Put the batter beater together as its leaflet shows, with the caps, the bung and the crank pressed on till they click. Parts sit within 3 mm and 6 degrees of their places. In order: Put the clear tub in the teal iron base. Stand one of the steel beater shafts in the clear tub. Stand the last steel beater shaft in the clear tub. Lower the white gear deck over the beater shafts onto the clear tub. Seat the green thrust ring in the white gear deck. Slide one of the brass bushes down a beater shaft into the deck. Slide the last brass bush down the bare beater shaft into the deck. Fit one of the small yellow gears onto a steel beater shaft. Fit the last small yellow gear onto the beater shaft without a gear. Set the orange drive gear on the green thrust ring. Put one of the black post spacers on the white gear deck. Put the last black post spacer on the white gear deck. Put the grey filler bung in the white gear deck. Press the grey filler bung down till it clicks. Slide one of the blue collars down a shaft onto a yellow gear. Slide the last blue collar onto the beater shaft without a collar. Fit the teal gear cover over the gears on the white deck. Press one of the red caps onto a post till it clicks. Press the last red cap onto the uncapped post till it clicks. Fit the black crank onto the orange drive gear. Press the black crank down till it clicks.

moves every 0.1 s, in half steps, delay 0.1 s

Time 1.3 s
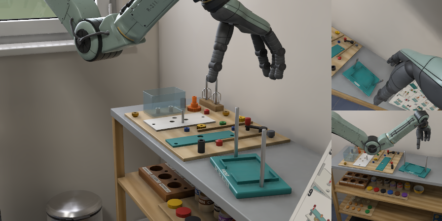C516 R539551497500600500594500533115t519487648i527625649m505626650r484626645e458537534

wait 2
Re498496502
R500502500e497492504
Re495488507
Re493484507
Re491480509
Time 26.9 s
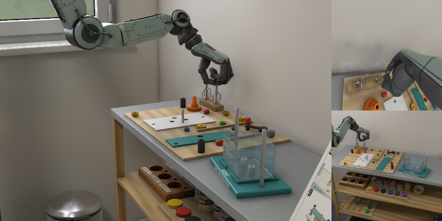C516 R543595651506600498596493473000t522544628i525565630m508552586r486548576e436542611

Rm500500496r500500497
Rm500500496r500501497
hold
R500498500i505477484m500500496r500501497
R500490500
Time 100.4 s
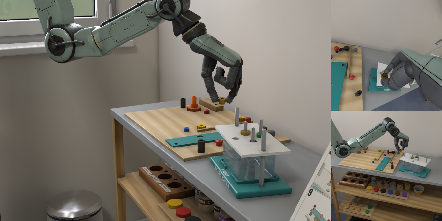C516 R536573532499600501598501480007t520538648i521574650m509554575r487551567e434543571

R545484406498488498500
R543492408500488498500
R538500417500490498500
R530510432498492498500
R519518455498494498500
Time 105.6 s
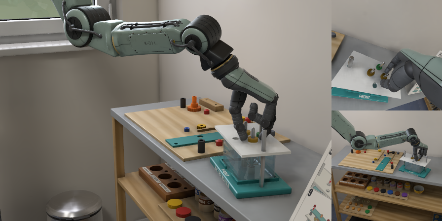C516 R549589506500600500600500492014t519533648i520579649m509554575r487551567e448532554

R500496500
R500488500t501499500
R500470504t501497500i500502500m500499506r500498505
R499450510500498500500t500498500i500501500m500498509r500499506
R495442525500496500500m500498509r500499508
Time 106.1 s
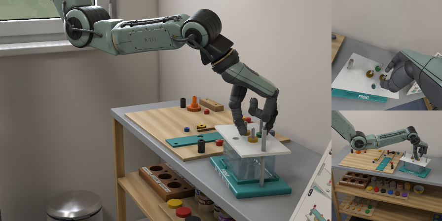C516 R549583507500600500600500492018t520531648i520582649m509552581r487550571e448532555

R489446544500494500500m499500507r500499507
R482460567500492502500t500499500m499500503r500499506
R479478589502488502500m500500503r500499503
R476496602502486502500m500501502
R475510606500486502500m500501502r500500501
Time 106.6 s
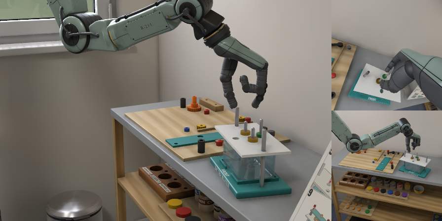C516 R544573527500600500600500501018t520530648i520583650m508552588r487549579e442538564

R473520606500486500500
R472528604502486500500
R474532602502488502500m500500501
R476534602502488502500
R476538600502486500500
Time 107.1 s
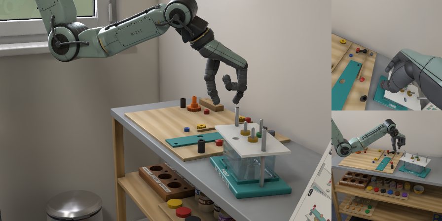C516 R537581555500600499599500513018t520530648i520583650m508552589r487549580e430545577

R476542598502486500500
R475544596502488500500
R475546594500488500500
R475548594500488500500
R477548591502488500500
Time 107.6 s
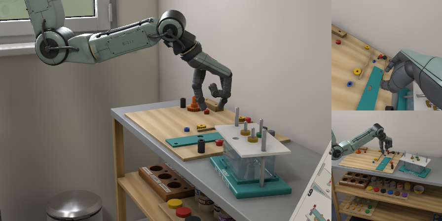C516 R530593582500600499597500525018t520530648i520583650m508552589r487549580e418549586

R480548581502490500500
R484542564502492500500
R487532546502494500500
R493524527
R497516512
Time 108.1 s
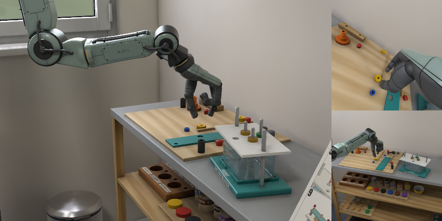C516 R526603598500600500595500531018t520530648i520583650m508552589r487549580e413550588

R499506504
hold
R500500500500498500500
hold
hold
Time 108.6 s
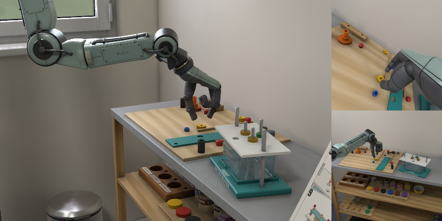C516 R526604598500600500595500532018t520530648i520583650m508552589r487549580e413550588

hold
R500506500
R500514500
R500526500
R500532498
R500528498
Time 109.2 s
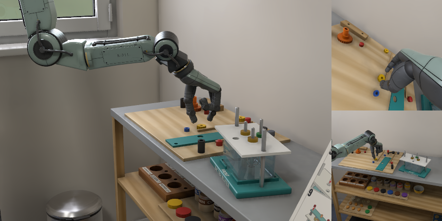C516 R526608598500600500595500532018t520530648i520583650m508552589r487549580e413550588

R500518500
R500508500
hold
hold
Rt500502500i500499500
Rt500504500i500497500
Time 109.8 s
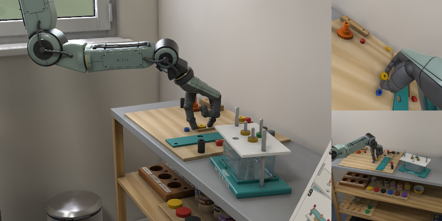C516 R526612598500600500595500532018t520530648i520583650m508552589r487549580e413550588

hold
Rt500503500i500497500
Rt500503500i500497500
hold
Rt499503500i500497500
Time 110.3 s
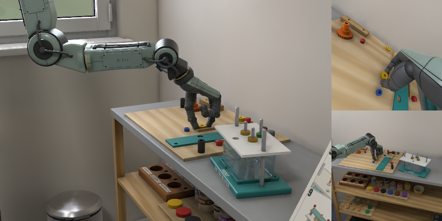C516 R526612598500600500595500532011t520535648i520579650m508552589r487549580e413550588

Rt500498500i500499500
Rt500502499i500498499m500500499r500500499
Rt501506498i501494498m500500497r500500497
Rt501510498i501492498m500500496r500500496
Rm500500496
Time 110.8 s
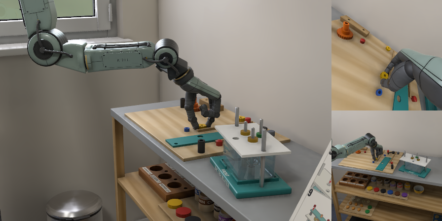C516 R526612598500600500595500532009t520536648i521577649m508552587r487549577e413550588

Rm500500496r500500497
Ri501492498m500500496r500500497
Ri501491498m500500496r500500497
Rm500500496r500501497
Rm500500496r500501497
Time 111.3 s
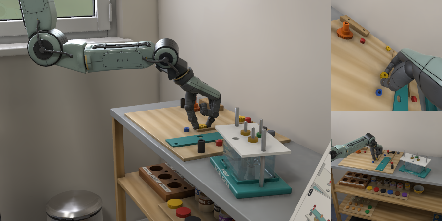C516 R526612598500600500595500532009t520537648i521577649m508552581r487549573e413550588

R500496500
R500486498m500501497r500501497
R503476488500502500500
R509464471500504500500
R514454450500506500500m500501499r500501498
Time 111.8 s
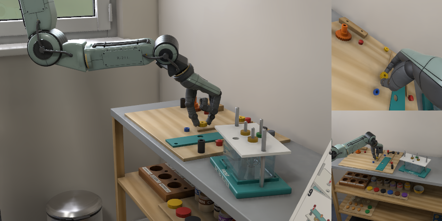C516 R527607595500600500595500531010t520537648i521577649m508553576r487551569e414550588

R518446433500508500500
R521442421500508500500
R522442417500508502500
R522442415500510502500
R523444411498510500500
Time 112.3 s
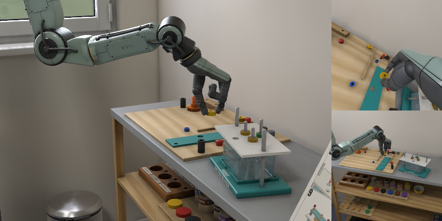C516 R532593576500600501597500524010t520537648i521577649m508554576r487551567e419548585

R523446411498510500500
R523448411500510500500
R525450408500510502500
R525454406498510502500
R525458406498510500500
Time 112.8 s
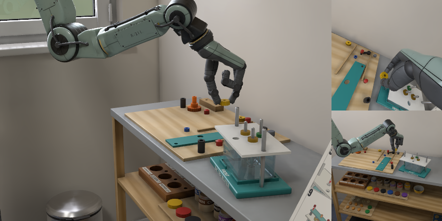C516 R539577548500600501599500513010t520537648i521577649m508554576r487551567e434543573

R525462404498510500500
R525468406498510500500
R523478411500510500500
R519496423500510500500
R513514444
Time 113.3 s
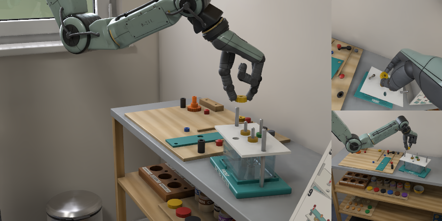C516 R545571523499600501600501504010t520537648i521577649m508554576r487551567e445536561

R508524467498504498500
R504524485
R500518498
hold
hold
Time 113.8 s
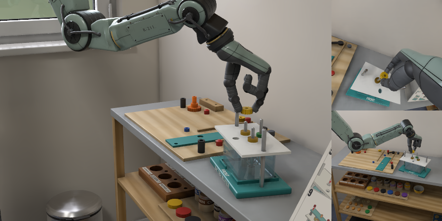C516 R546575519500600501600500502010t520537648i521577649m508554576r487551567e446535559

R500500500
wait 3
R500502500
R500506500
R498510500
R498512500
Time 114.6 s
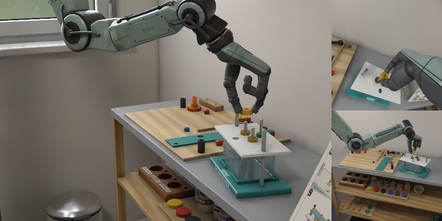C516 R546576518500600500600500502010t520537648i521577649m508554576r487551567e445535559

R500512498
R500510498
R500508500
R500508502
R500506502
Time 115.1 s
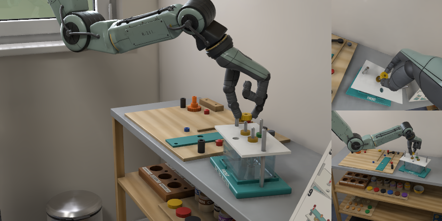C516 R546579518500600500600500502010t520537648i521577649m508554576r487551567e445535559

R500504500
R500506500
R500506500
R498506500
R500508500
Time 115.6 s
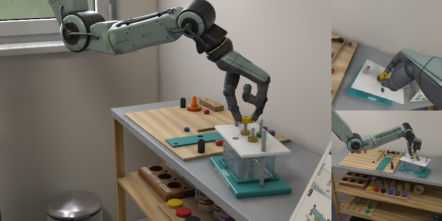C516 R546581518500600500600500502010t520537648i521577649m508554576r487551567e445536560

R500510500
R500510502
R500510502
R500510500
R500510500
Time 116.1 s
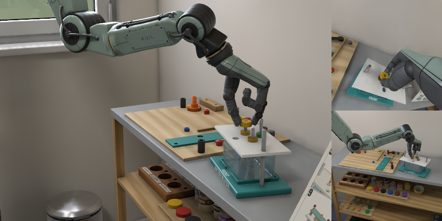C516 R546584518500600500600500502010t520537648i521577649m508554576r487551567e444536560

R500510500
R500510502
R500510502
R500508500
hold
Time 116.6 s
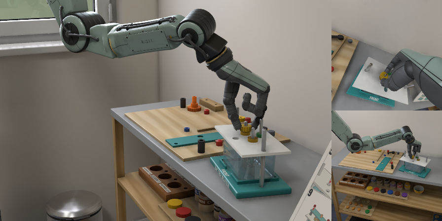C516 R546587519500600500600500502010t520537648i521577649m508554576r487551567e444536560

hold
Rt500506499i501494499
Rt500502500i500498500
Rt500499500i500501500
hold
Rt500499500i500501500
Rt500499500
Rt500498500i499502500
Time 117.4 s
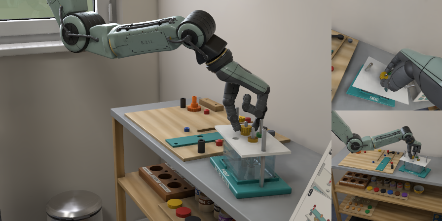C516 R546587518500600500600500502013t519534649i520579650m508554576r487551567e444536560

Ri500502500
Rt500498500m500499502r500499502
Rt500498500m500499507r500498506
R500498500t500498500r500497508
R500490500m500500507r500498508
R500480502t500498500i499501500m499501505r500499506
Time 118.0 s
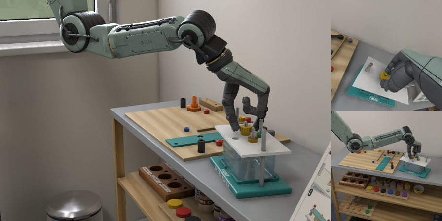C516 R546586518500600500600500502017t519531648i521581650m508553583r487548575e444536560

R501464506m500500503r500500504
R502452516500502500500m500500503
R504452534500504500500
R507460554500506502500m500500502r500500501
R511474577500508502500m500500502
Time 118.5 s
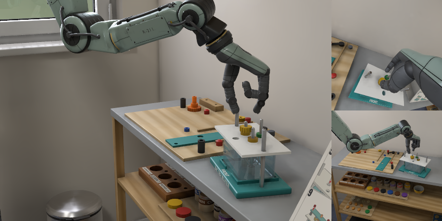C516 R547576524500600500600500500019t519530648i520582650m508553587r487548579e444536562

R513486593500510500500
R514500599500512500500
R514510601500512500500
R512520601500510500500
R514524599500510500500
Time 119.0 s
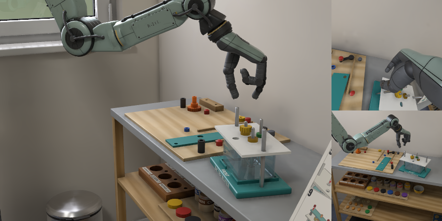C516 R551576552500600500599500489019t519530648i520582650m508553589r487548580e441541576

R514528599500512500500
R514530597500512500500
R512532597500510500500
R512534597500510500500
R512536595502510500500
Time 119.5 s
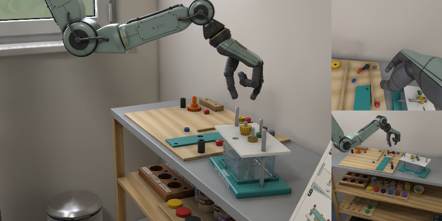C516 R554584580499600499598500478019t519530648i520582650m508553589r487548580e440542587

R514538595502510498500
R513540593500510498500
R511542593500510500500
R511542589500510500500
R512542583500510500500
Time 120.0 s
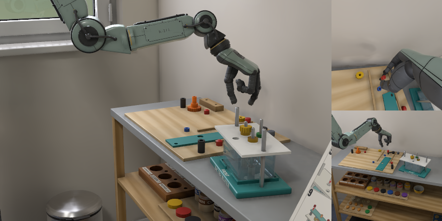C516 R558596605500600500595500468019t519530648i520582650m508553589r487548580e443541596

R511538569502508500500
R507532556502506498500
R502524534
R502516518
R501508508500500500500
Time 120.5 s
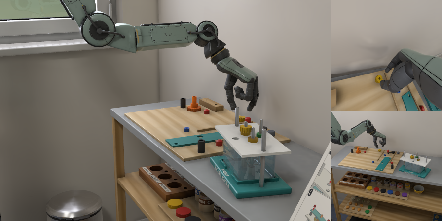C516 R560604618500600500593500464019t519530648i520582650m508553589r487548580e447538602

hold
hold
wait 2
R500506498
R500516498
R500526498
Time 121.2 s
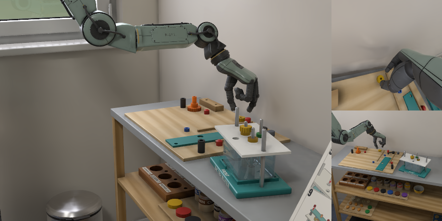C516 R560605618500600500593500463019t519530648i520582650m508553589r487548580e448538602

R500532500
R498528500
R498518500
R500508500
R500502500
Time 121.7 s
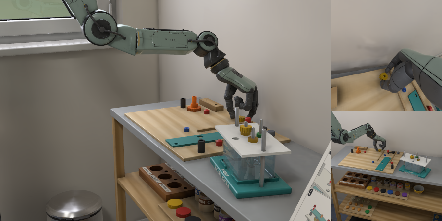C516 R560612618500600500593500463019t519530648i520582650m508553589r487548580e448537602

hold
Rt500501500i500499500
Rt500504500i500495500
hold
Rt500504500i500495500
Rt500504500i501494500
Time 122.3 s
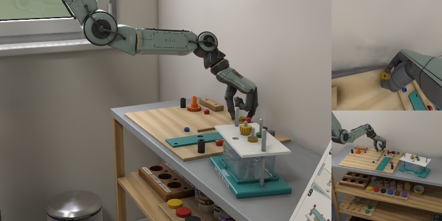C516 R560612618500600500593500463013t519534648i520579650m508553589r487548580e448537602

Ri501494500
Rt500504500i501493499
Rt501502499i501494498
Rt501506498i501491497m500499498r500500497
Rt501510497i502489497m500500496r500500496
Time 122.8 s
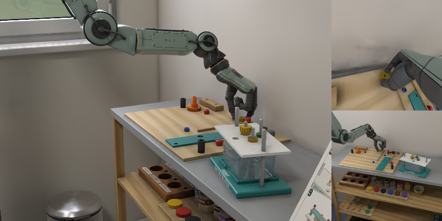C516 R560612618500600500593500463011t519535648i521576650m508553589r487548579e448537602

hold
Rm500500496r500500496
Rm500500496
Rm500500496r500500497
Rm500500496r500501497
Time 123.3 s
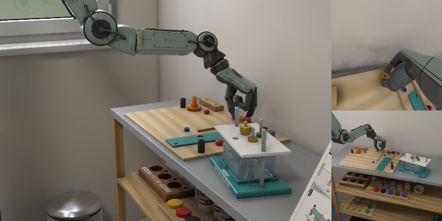C516 R560612618500600500593500463010t519536648i521576650m508553582r487548573e448537602

R500500500
R500492498m500500497r500501497
R499484494t502509498i501490497m500500497r500501497
R499472476500498500500
R496464454500496500500m500501498r500501498
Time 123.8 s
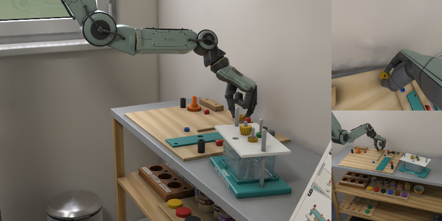C516 R559609617500600500593500464010t519536648i521575650m509553577r487550569e448538602

R494456432500496500500
R492452416500494500500
R491452406500492500500
R490452404500492502500
R492452402500494502500
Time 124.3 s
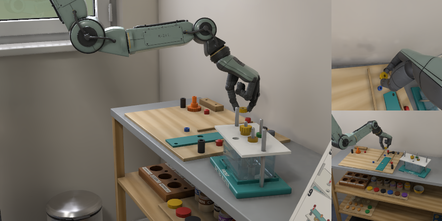C516 R557595593500600500595500470010t520535648i521575650m509554576r487551567e441542592

R490456402500494500500
R490458400500492500500
R492456398500492500500
R492456398500492500500
R490460399498492502500
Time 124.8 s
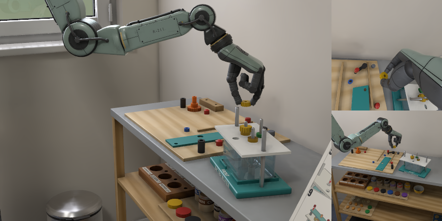C516 R554583565501600501597499477010t520535648i521575650m509554576r487551567e440542582

R490464399498494502500
R490464399500494500500
R491464396500492500500
R489468397500492500500
R489472395500492500500
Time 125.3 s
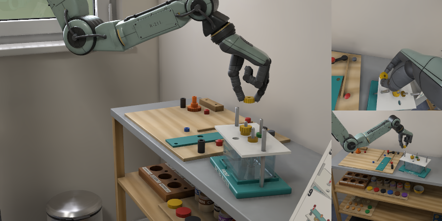C516 R552573537500600500599500484010t520535648i521575650m509554576r487551567e444538570

R489478395498492502500
R489484397498494500500
R490494404500494500500
R492510422500494500500
R495522444
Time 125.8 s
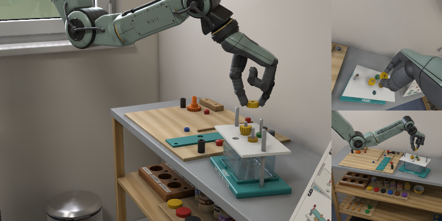C516 R549571510500600500600500491010t520535648i521575650m509554576r487551567e449532555

R496526468498498500500
R499522488
R498512498
hold
hold
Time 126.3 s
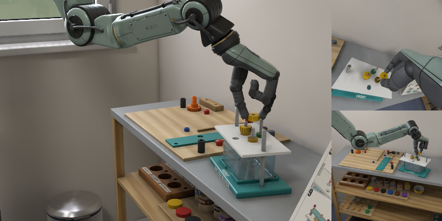C516 R548575506500600500600500492010t520535648i521575650m509554576r487551567e449531553

hold
hold
R500504502
R500506502
R500508500
R500510498
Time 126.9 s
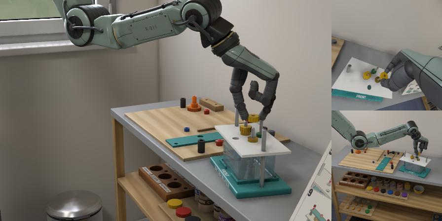C516 R548577506500600500600500492010t520535648i521575650m509554576r487551567e449531554

R500510500
R500510500
R500510500
R500508500
R500506500
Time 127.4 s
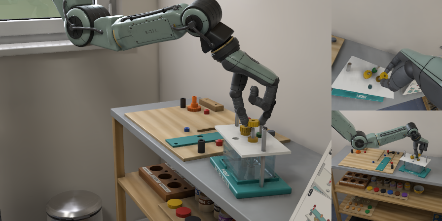C516 R548579506500600500600500492010t520535648i521575650m509554576r487551567e449531554

R500504500
R500504502
R500506502
R500508500
R500508500
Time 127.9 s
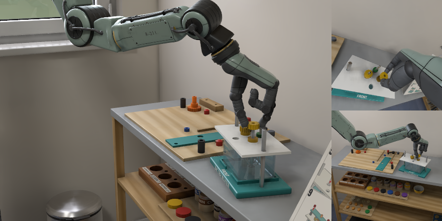C516 R548581506500600500600500492010t520535648i521575650m509554576r487551567e449531554

R500510500
R500510500
R500510500
R500510500
R500510502
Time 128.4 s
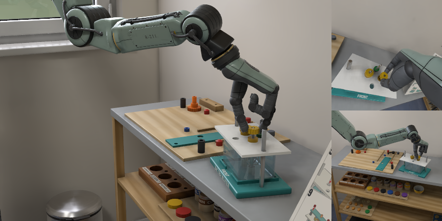C516 R548584506500600500600500492010t520535648i521575650m509554576r487551567e449531554

R500510502
R500510500
R500510500
R500506500t501511497i501492498r500501500
hold
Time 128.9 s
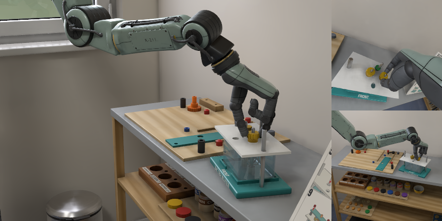C516 R549587506500600500600500492010t520535648i521575650m509554576r487551567e449531554

hold
Rt501508498i501493498
Rt500502500i500497500
Rt500499500i500499500
Rt500499500i500500499
